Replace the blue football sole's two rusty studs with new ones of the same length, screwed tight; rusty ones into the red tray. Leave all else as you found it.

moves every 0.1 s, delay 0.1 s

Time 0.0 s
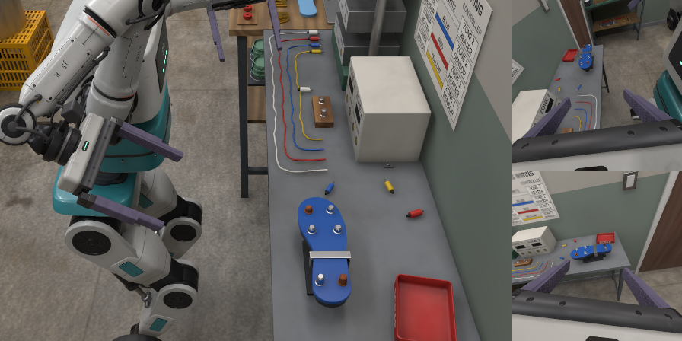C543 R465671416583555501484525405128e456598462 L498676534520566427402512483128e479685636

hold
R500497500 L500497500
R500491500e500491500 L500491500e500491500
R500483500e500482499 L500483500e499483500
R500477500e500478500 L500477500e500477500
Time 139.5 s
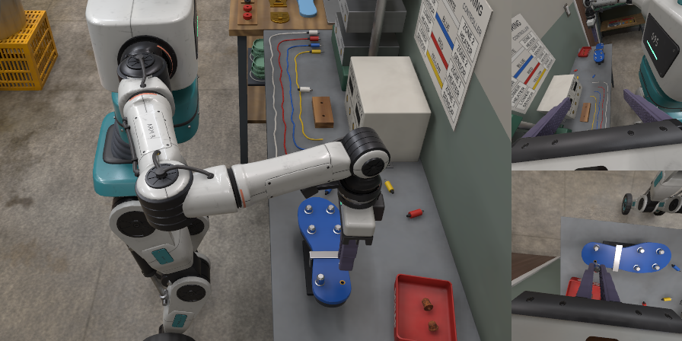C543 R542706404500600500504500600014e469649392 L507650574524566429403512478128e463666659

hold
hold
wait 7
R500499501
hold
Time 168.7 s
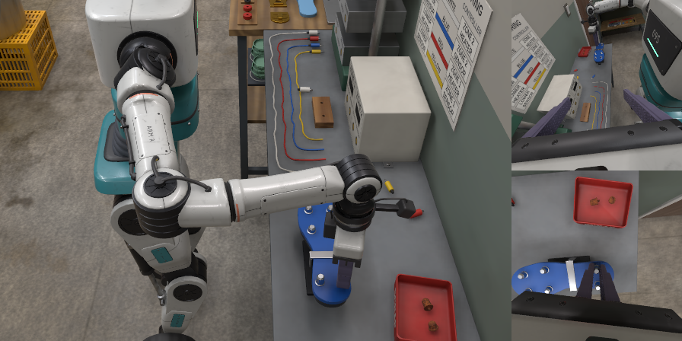C543 R543718403503600500468501405014e467652391 L508651574524566429403511478128e462665659

R497500500502556501500
R498500500502556501500
R498500500502556501500
R498500500502556501500
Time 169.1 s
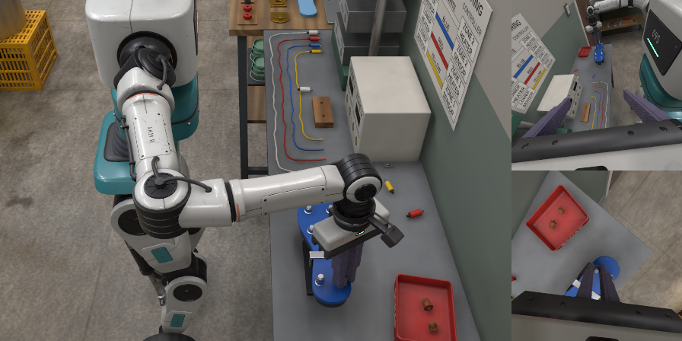C543 R543718403502600500408502460014e467653391 L508651574524566429403511478128e462665659

R498500500502556500500
R499500500502557500500e499497499
R499500500501556500500
R499500500501556500500
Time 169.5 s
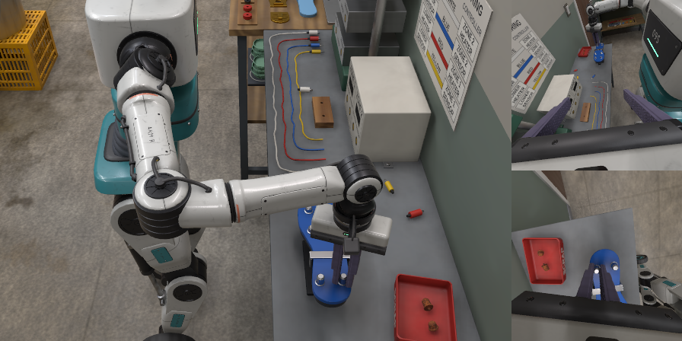C543 R542718403502600500409501542014e467653391 L508651574524566429403511478128e462665659

R499500500501552500511
R500500500501532500500
R500500500501511500500
hold
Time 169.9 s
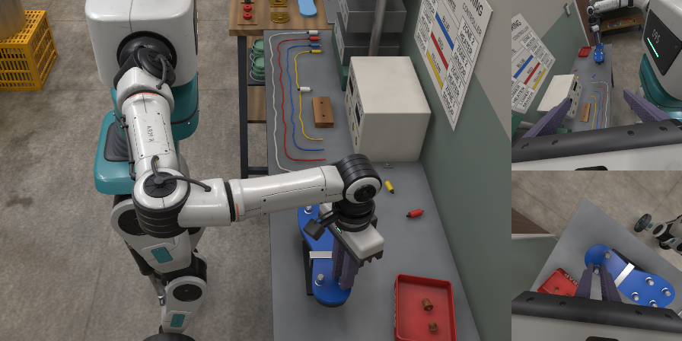C543 R542718403502600500457501590025e467652391 L508651574524566429403512478128e462665659

R500500500500500500500
hold
hold
R500500500500476500500
R500500500499453500500
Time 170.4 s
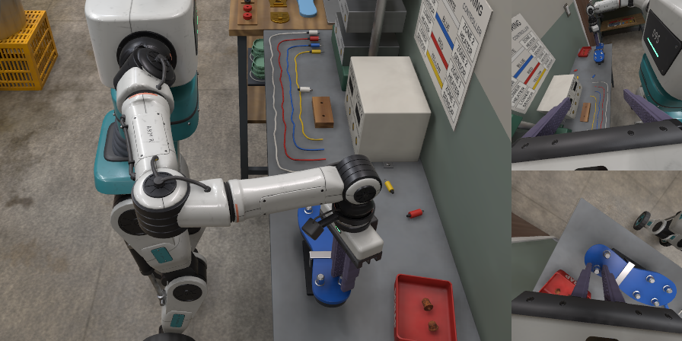C543 R542718403502600501455500589025e466652391 L508651574524566429403512478128e462665659

R500500501499445500500
R500500501499445500500
R500500500499445500500
R500500499499445499500
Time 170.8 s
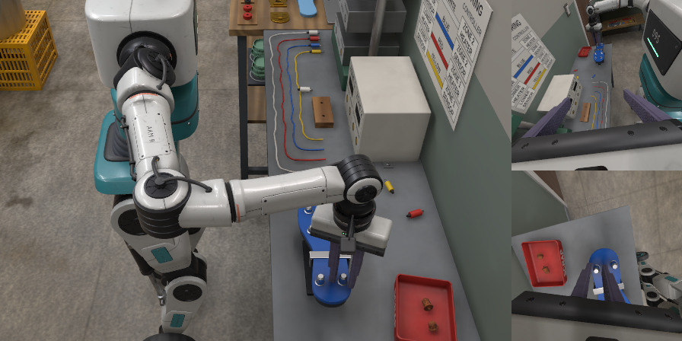C543 R542718403501600501404501528025e467653391 L508651574524566429403512478128e462665659

R500500500499444499500
R500500500499444499500
R500500500499445500500
R500500500499445500500
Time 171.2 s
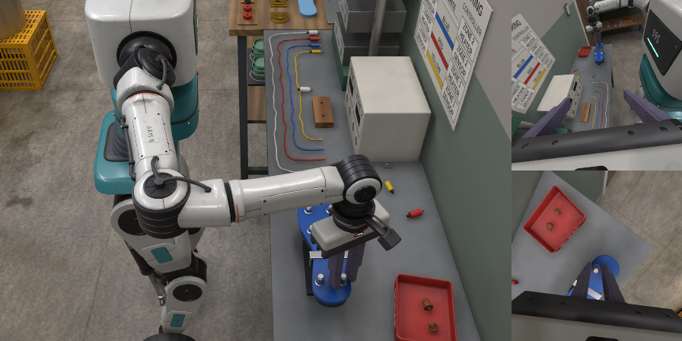C543 R542718403502600501415502447025e467653391 L507651574524566429403512478128e462665659

R500500500499444499500
R500500500499444499500
R500500500499445500500
R500500500499445500500
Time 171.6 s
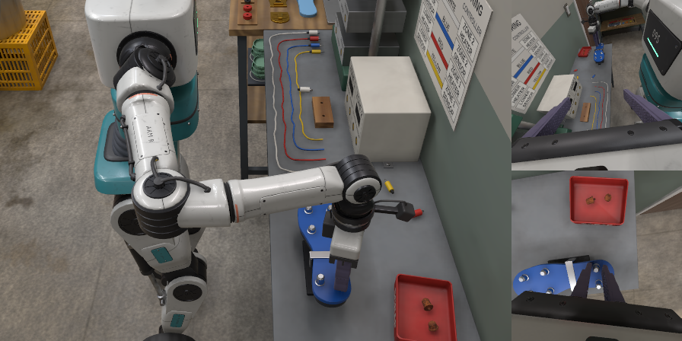C543 R542718403502600500483501401025e466653391 L507651574524566429403512478128e462665659

R500500500499445500500e500497499
R500500500499444500500
R501500500499444499500
R500500500499445500500
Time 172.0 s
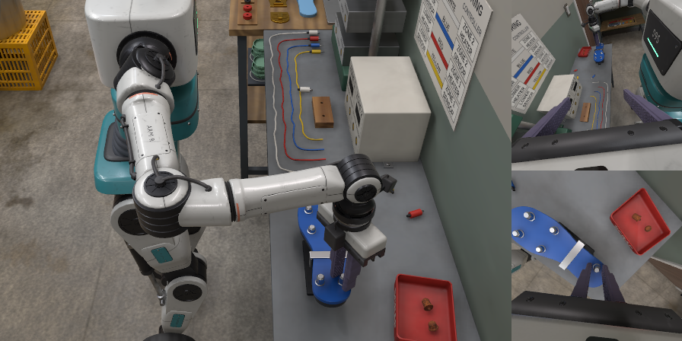C543 R542718403502600500562499421025e467652391 L507651574524566429403512478128e462665659

R500500500499445500500
R500500500500444500500
R500500500500444500500
R500500500499445500500
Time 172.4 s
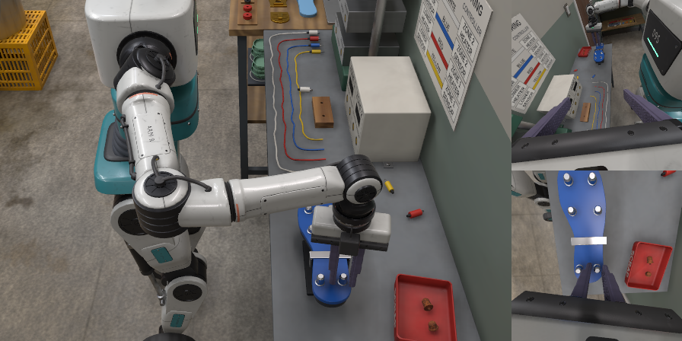C543 R542718403502600501600498493025e467652391 L508651574524566429403512478128e462665659

R500500500499445500500
R500500500499445500500
R500500500499444499500
R500500500499444499500
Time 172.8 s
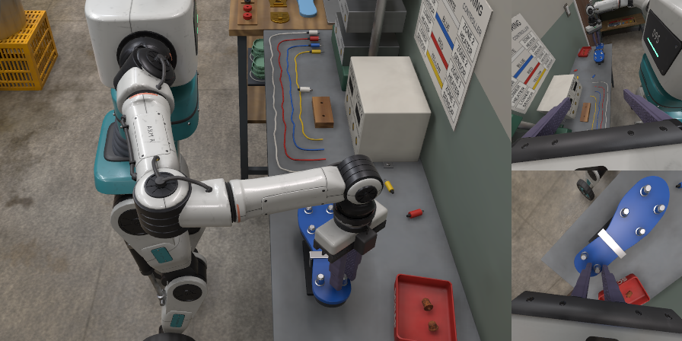C543 R542718403501600501572498569025e467652391 L508651574524566429403512478128e462665659

R500500500499445500500
R500500500499449500500
R500500500499468500500
R500500500500488500500
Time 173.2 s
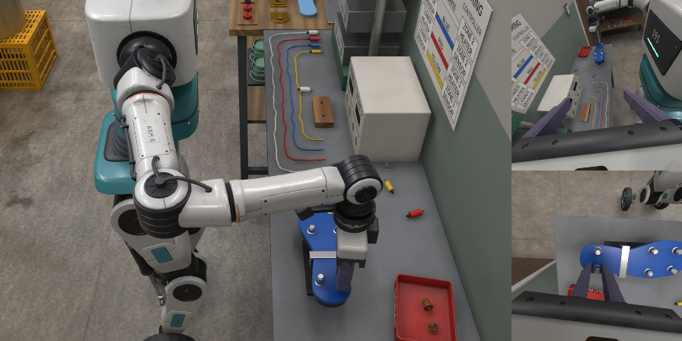C543 R542718403502600501504499600025e467652391 L508651574524566429403512478128e462665659

R500500500500498500500
R500500500500500500475
hold
hold
hold
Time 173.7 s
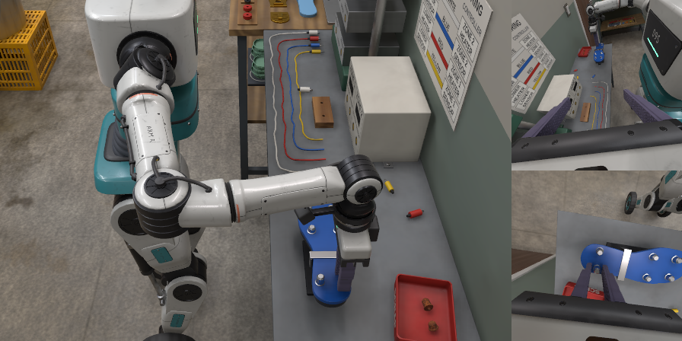C543 R542718403502600501499499600025e467653391 L508651574524566429403512478128e462665659

hold
hold
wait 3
R500500499500524500500
R500500499500547500500
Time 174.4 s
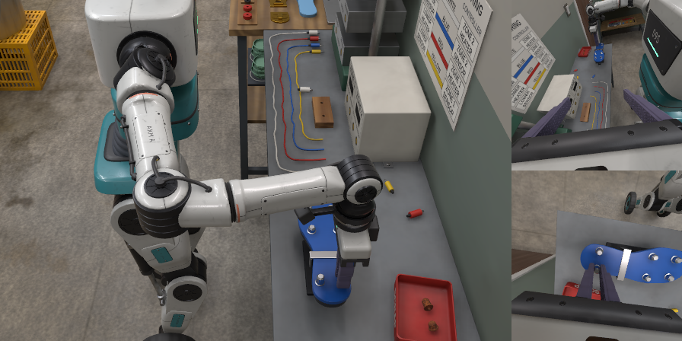C543 R542718403501600501499499600014e467653391 L507651574524566429403512478128e462665659

R500500499500555500500
R500500499501556500500
R500500499501556500500
R500500498501556501500
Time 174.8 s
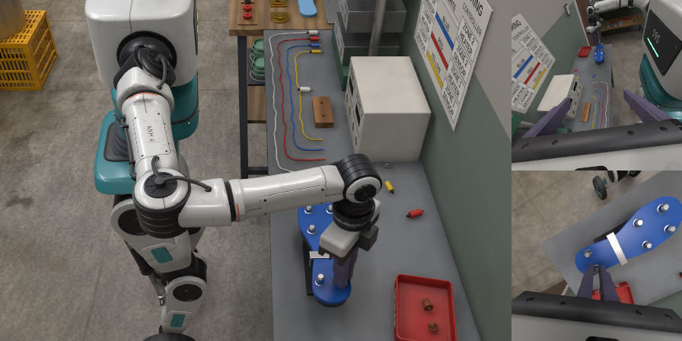C543 R542718403502600500568498573013e467653391 L508651574524566429403511478128e462665659

R499500498502556500500
R499500498501556500500
R499500498501556500500e499495498
R499500498501556500500
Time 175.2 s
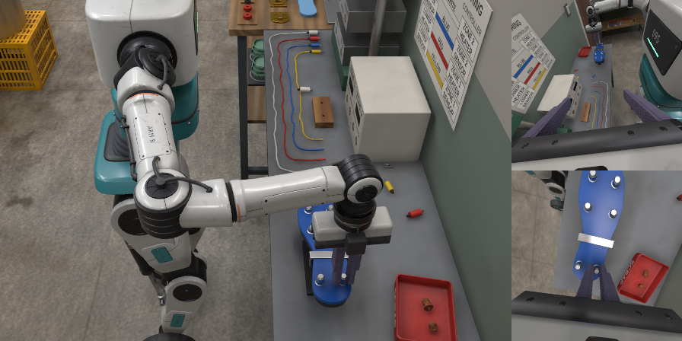C543 R543718403502600501600499499014e467653391 L508651574524566429403511478128e462665659

R499500498501556500500
R498500498500556501500
R498500498500556501500
R498500498501556501500
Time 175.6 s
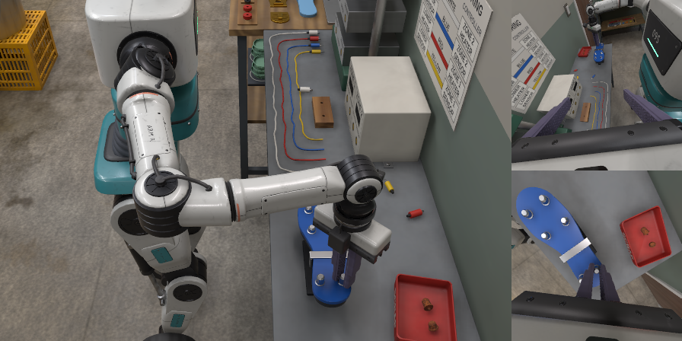C543 R543718403502600501566499425014e467652391 L508651574524566429403511478128e462665659

R498500499501556501500
R498500499501556501500
R498500499501556501500
R498500499501556501500
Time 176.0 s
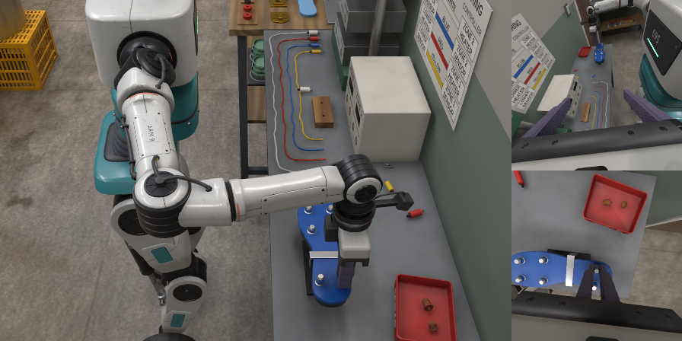C543 R543718403502600500489501401014e467652391 L508651574524566429403511478128e462665659

R498500499502556501500
R498500500502556501500
R498500500502556501500
R498500500502556501500
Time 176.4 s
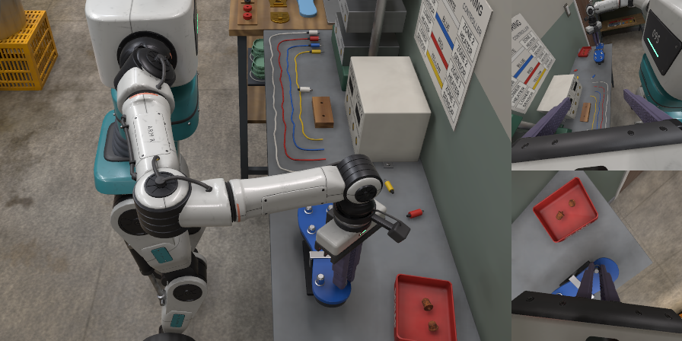C543 R543718403502600500418502442014e467652391 L508651574524566429403511478128e462665659

R498500500502556500500
R498500500501556500500
R499500500501556500500
R499500500501556500500
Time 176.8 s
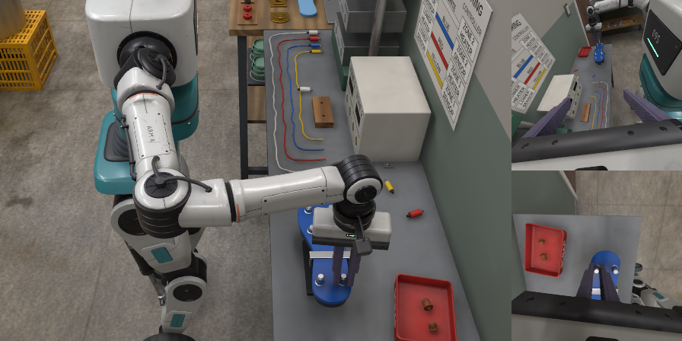C543 R542718403502600500402502522014e467652391 L508651574524566429403511478128e462665659

R499500500502556500500
R499500500502551500511
R499500500501532501500
R500500500500512501500
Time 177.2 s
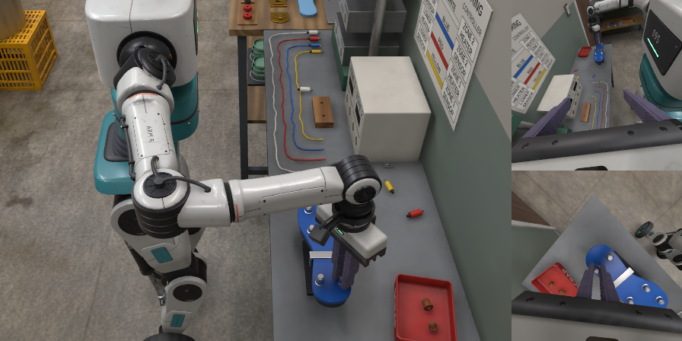C543 R542718403502600501449501586014e466652391 L508651574524566429403511478128e462665659

hold
R500500500
hold
hold
hold
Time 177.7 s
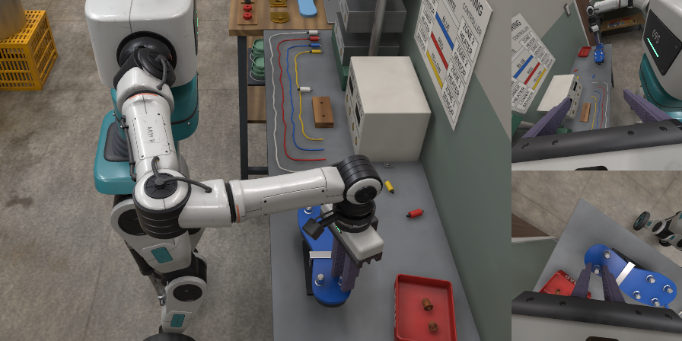C543 R542718403501600500459500591025e467653391 L508651574524566429403512478128e462665659

R500500500500476500500
R500500500499453500500
R500500500499445499500
R500500500499445499500
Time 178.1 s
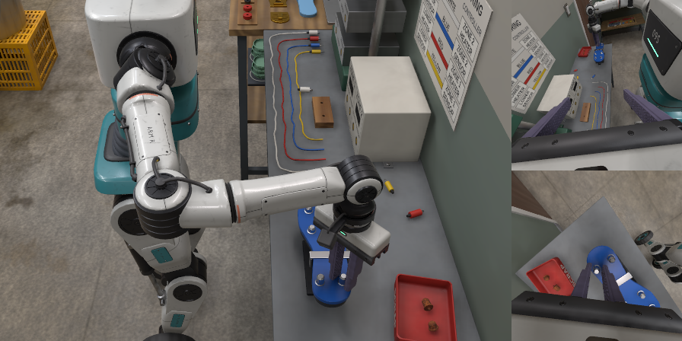C543 R542718403501600500423501564025e467653391 L508651574524566429403512478128e462665659

R500500500499445500500
R500500500499444500500
R500500500499444500500
R500500500499445499500e498495498
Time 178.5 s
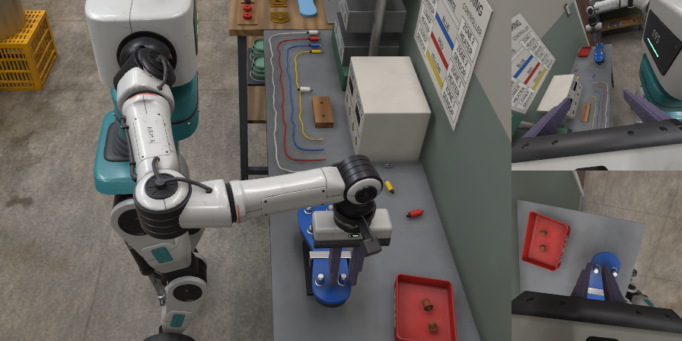C543 R542718403501600501401501486025e467653391 L508651574524566429403512478128e462665659

R500500500499445499500
R500499500499445500500
R499501500499444500500
R500500500499444500500
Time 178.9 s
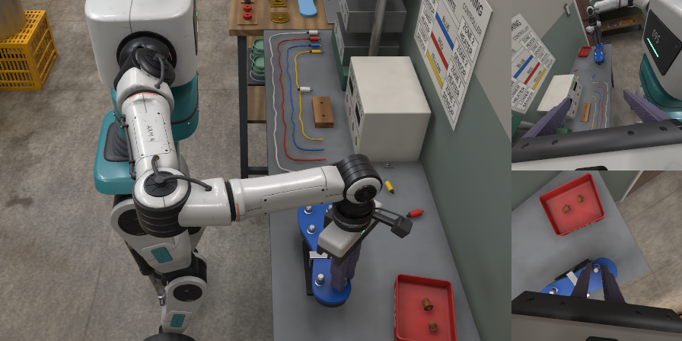C543 R542718403501600500444501417025e467652391 L507651574524566429403512478128e462665659

R500500500499445500500
R501500500500445500500
R500500500500444500500
R500500500499444499500
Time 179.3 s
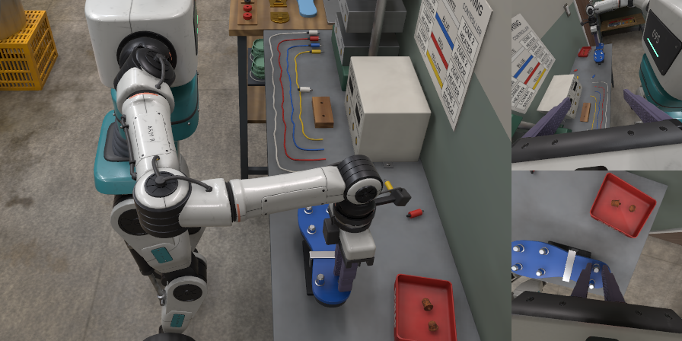C543 R542718403501600501524500403025e467652391 L508651574524566429403512478128e462665659

R500500500499445499500
R500500500499449500500
R500500500500468500500
R500500500500488500500
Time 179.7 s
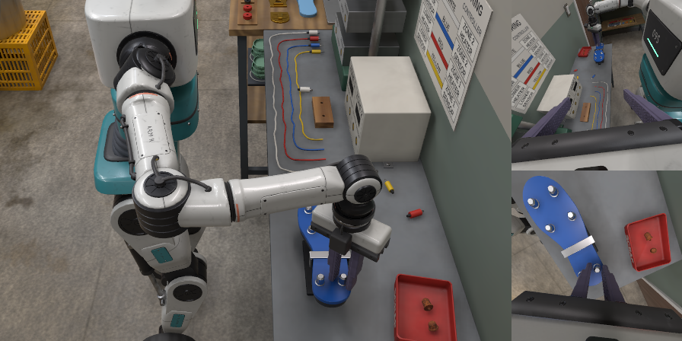C543 R542718403502600500585499447025e467652391 L507651574524566429403512478128e462665659

hold
R500500500500500500475
hold
R500500500
hold
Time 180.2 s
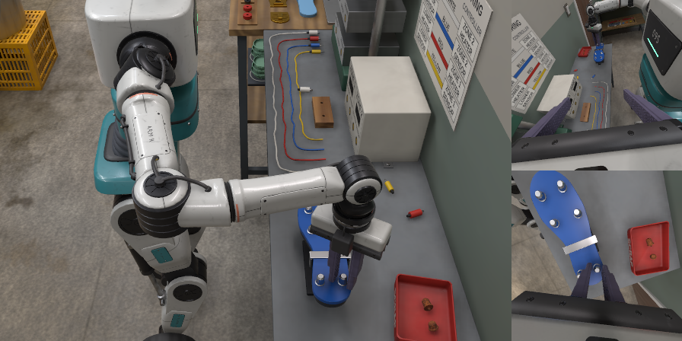C543 R542718403502600501587499451024e467652391 L508651574524566429403512478128e462665659

hold
hold
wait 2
R499500500500523500500
R499500500501547501500
